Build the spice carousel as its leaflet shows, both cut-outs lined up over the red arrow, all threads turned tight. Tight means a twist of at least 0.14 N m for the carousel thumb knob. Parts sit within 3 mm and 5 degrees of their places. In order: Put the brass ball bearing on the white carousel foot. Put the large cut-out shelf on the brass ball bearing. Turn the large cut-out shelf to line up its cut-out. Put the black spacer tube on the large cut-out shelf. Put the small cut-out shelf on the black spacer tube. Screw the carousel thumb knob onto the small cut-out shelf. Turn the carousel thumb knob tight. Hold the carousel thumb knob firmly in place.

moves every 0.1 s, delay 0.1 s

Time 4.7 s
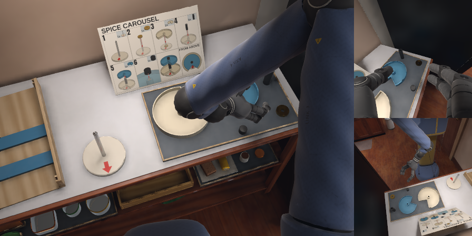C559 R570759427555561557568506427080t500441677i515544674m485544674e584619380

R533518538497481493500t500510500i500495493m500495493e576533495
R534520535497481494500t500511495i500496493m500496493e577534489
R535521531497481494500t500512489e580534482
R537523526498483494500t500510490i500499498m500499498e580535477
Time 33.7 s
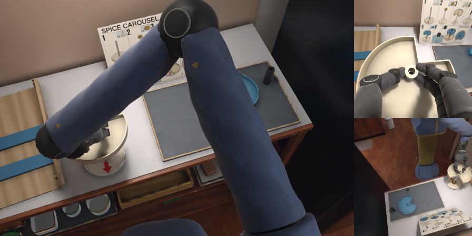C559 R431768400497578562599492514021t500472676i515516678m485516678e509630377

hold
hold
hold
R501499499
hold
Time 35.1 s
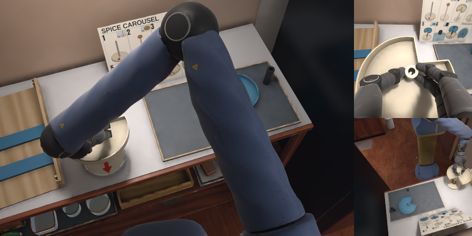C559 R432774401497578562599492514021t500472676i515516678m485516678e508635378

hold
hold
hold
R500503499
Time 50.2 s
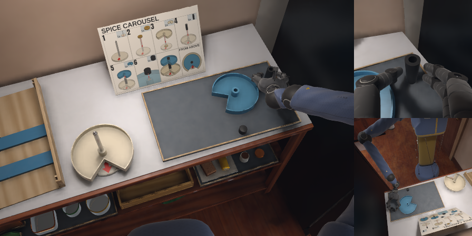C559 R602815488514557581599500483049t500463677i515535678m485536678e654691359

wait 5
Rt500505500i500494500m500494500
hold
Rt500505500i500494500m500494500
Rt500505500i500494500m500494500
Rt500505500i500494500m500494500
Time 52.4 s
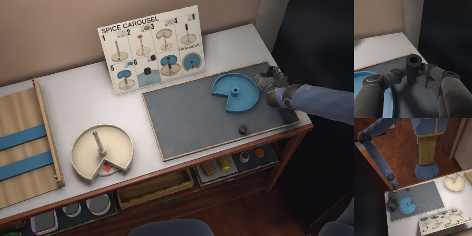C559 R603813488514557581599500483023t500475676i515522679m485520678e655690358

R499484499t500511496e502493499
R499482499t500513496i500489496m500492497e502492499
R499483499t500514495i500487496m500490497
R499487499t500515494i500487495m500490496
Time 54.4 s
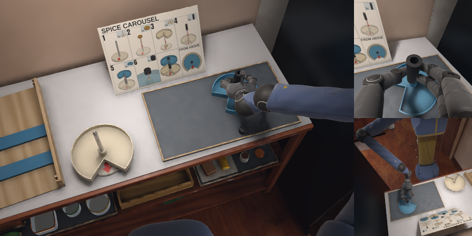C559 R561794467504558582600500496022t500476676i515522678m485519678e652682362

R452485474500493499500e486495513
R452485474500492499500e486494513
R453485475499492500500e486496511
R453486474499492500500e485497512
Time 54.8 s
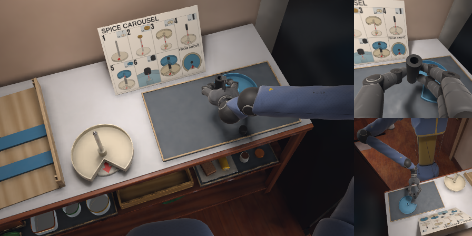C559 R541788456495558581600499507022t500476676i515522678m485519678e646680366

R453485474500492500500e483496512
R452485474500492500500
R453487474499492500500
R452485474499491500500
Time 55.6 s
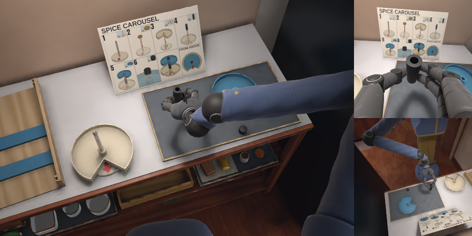C559 R499777435476559577595499531022t500476676i515522678m485519678e624677380

R453486474500492500500
R453484475500493500500
R452486474499493499500
R452486473499493499500
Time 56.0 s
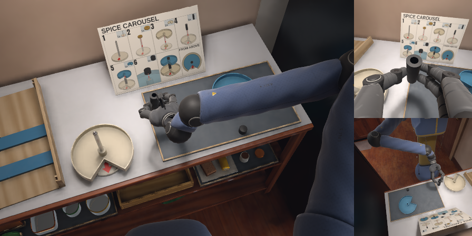C559 R479772424468560573591499541022t500476676i515522678m485519678e609674387

R452486474500493500500
R452486474500494500500e458493512
R452487474500494500500e455491512
R451487473500495499500
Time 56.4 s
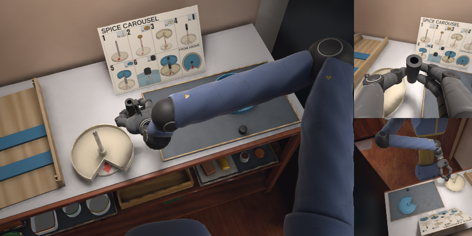C559 R461767415462560570587499549022t500476676i515522678m485519678e595673391

R452488474500495499500
R453488475500496500500
R460492477499497500500
R466494480
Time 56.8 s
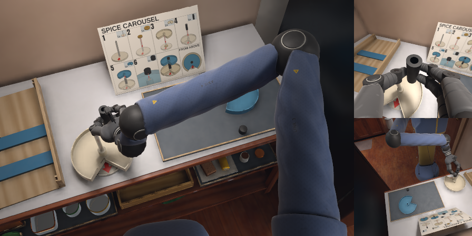C559 R440763404457561567584499555022t500476676i515522678m485519678e569669395

R475497485
R483500490
R491501494
hold
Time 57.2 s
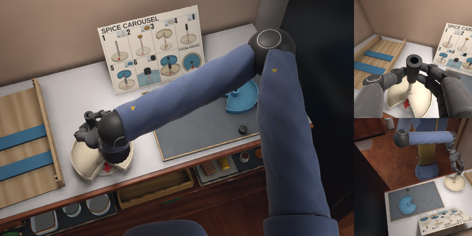C559 R432762400457561567583499555022t500476676i515522678m485519678e558669395

hold
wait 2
Ri500486495m500491497
hold
R499499498
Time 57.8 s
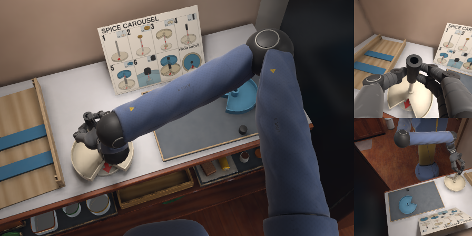C559 R432763400457561567583499555022t500476676i515522678m485519678e558669395

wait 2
R499504498
R499510497500500499500
R500513497
R500512498
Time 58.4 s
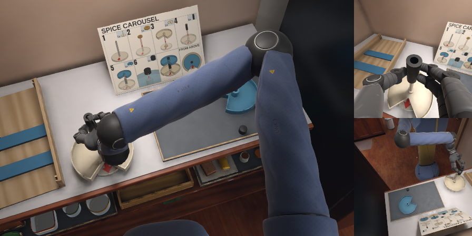C559 R432766400457561566583498555022t500476676i515522678m485519678e557672395

R500510499
R499507499
hold
R499500498
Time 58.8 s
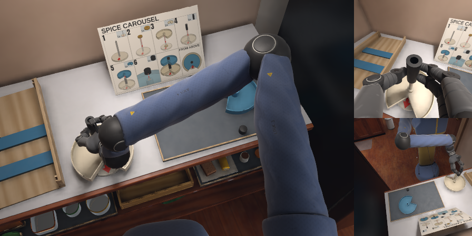C559 R432770400457561566583498555022t500476676i515522678m485519678e558675396

hold
hold
R499503498
R499509498
R499515498
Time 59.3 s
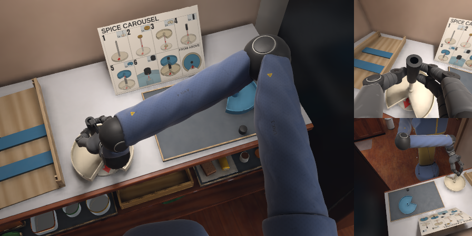C559 R432771400457561566583498555022t500476676i515522678m485519678e558676396

R499518498
R499523498
R499527499e505516500
R499532499e504516500
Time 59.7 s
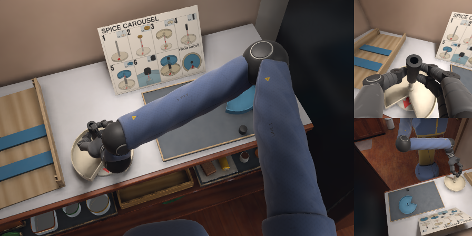C559 R432780400458561567583498555022t500476676i515522678m485519678e558683396

R499533498e503516499
R499531498e502514499
R499527498e499508499
R499522498
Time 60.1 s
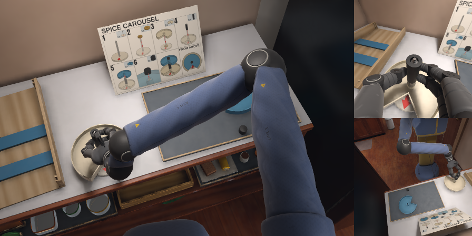C559 R432794400458561567584498555022t500476676i515522678m485519678e557689395

R499518499
R499512499499500500500
R499508498
hold
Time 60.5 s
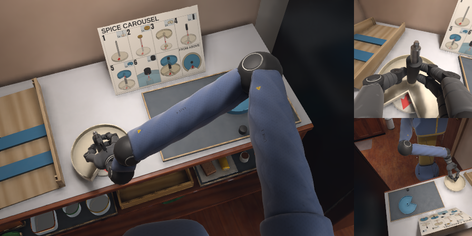C559 R432801400458562566584498555022t500476676i515522678m485519678e556691395

R499501498
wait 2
R499500498t500507498i500492498m500496499
R499498498t500501500i500499500m500499500
R500493497t500499500i500501500m500501500
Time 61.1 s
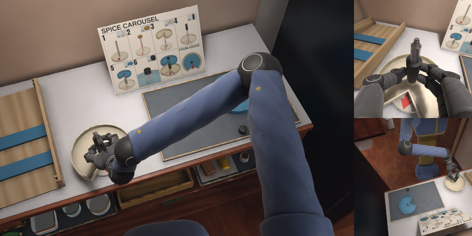C559 R432801400458562566583498555023t500475676i515522679m485520678e557691395

R502487494t500497500i500503500m500503500
R505479489t500497500i500504500m500504500
R508475486t500492500i500509499m500510500
R508478486t500495500
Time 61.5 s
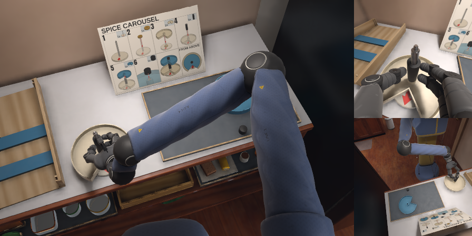C559 R434796397457562566583499555030t500472677i515526679m485523678e558690395

R506484489t500496500i500505500
R502491493t500499500i500501500m500503500
hold
hold
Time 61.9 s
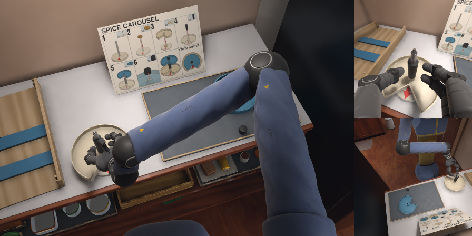C559 R437790394457562566583499555042t500467677i515532678m485531678e560690395

hold
R507496497
R516493497
R527494502500501500500
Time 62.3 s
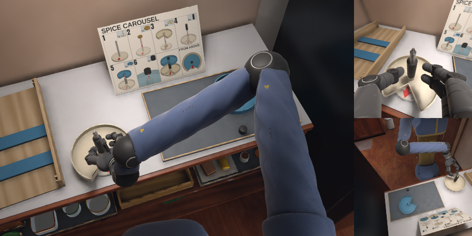C559 R440789393457562566583498555042t500467677i515532678m485531678e563689395

R535496510500503500500
R542499517499506499500
R545502522499508498500
R546504525499509498500
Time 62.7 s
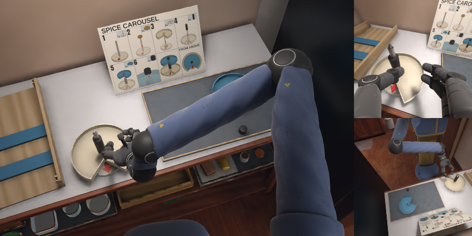C559 R457789400463563568587498549042t500467677i515532678m485531678e578686394

R546505527499511498500
R546505528498512498500
R545505529498513498500
R544505530498514498500e520499495
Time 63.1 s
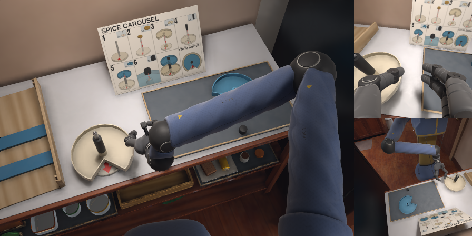C559 R477791412475565572594498534042t500467677i515532678m485532678e592687392

R544506530498515498500e516499496
R544506530498516498500e514500497
R543507530497516498500
R544507531497516498500
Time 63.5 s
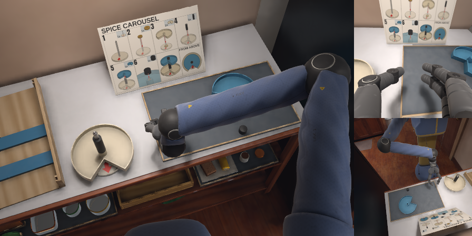C559 R496795425492568573599497514042t500467677i515532678m485532678e599686390

R544507531497516498500
R544506531497516498500
R544506531497516498500
R543506530497515499500e514500495
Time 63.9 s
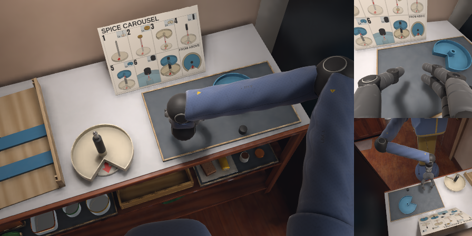C559 R514798437507571570600496494042t500467677i515532678m485532678e604686388

R543507530498514499500e515501495
R544506531498514499500e515502495
R544507531497513500500e515502493
R544507531497512500500e517503493
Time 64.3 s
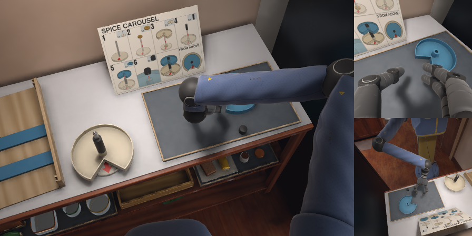C559 R535802452523574563596494472042t500467677i515532678m485532678e611686386

R544507530498511500500
R543507529499510500500
R542509528499509500500
R537508525499506500500
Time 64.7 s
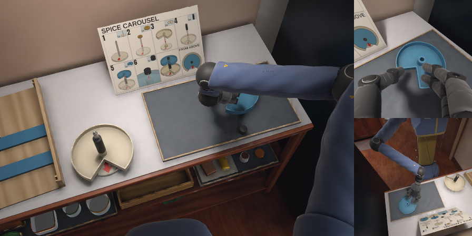C559 R552805463531576557591494459042t500467677i515532678m485532678e616688384

R531508521500504500500
R522507514
R513506508
R506503503
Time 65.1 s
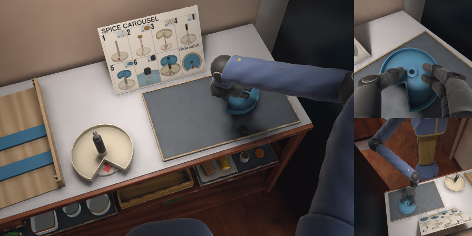C559 R564809471534576555589493455042t500467677i515532678m485532678e621690381

R501500500500500500500
hold
hold
hold
hold
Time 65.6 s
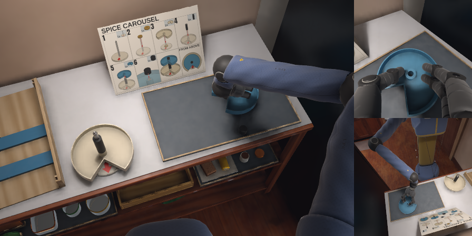C559 R565810472534577555589493455042t500467677i515532678m485532678e622690381

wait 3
R499505499
R499513500
R499518500
R499518500500499500500e495509501
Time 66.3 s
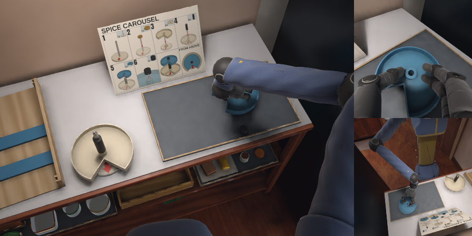C559 R565815472534577555589493454042t500467677i515532678m485532678e621693381

R499515498
R499509498
R499504498
hold
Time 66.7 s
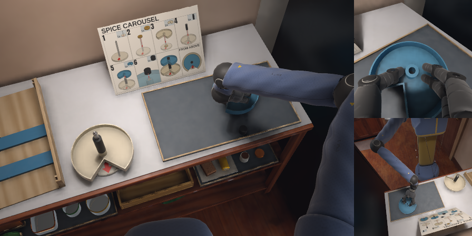C559 R565820472533577555589493455042t500467677i515532678m485532678e620695381

hold
Rt500505500i500495500m500495500
hold
Rt500505500i500495500
Rt500501500i500495500m500495500
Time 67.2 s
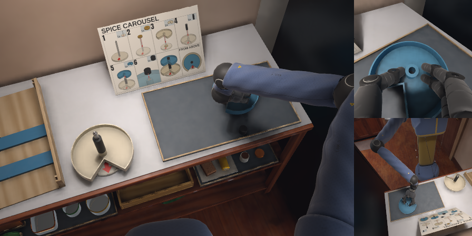C559 R565820472533577555589493455036t500470677i515529678m485530678e620695381

Ri500495500
Ri500495500m500494500
Ri500495500m500494500
Ri500495500m500493500
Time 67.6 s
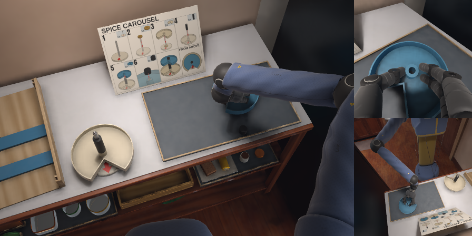C559 R565820472533577555589493455032t500470677i515522678m485528679e619695381

Ri500495500m500493499
Ri500495500m500492499
Ri500499500m500492499
hold
Rm500492499
Rm500492499
Rm500492499
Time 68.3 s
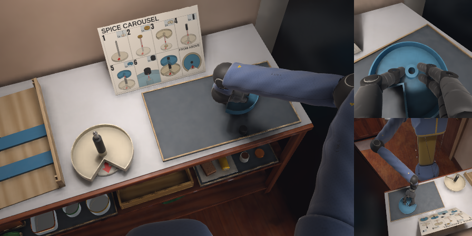C559 R566820472534577555589493455029t500470677i515519679m485524680e619695382

Rt500500499i500500499m500491498
Rm500491498
hold
Rm500491498
Rt500499500
hold
Rm500491498
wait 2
Rm500496498
Rt500509498i500494498m500489496
Rt500518494i500487495m500483493
Rt500523492i500484494m500478491
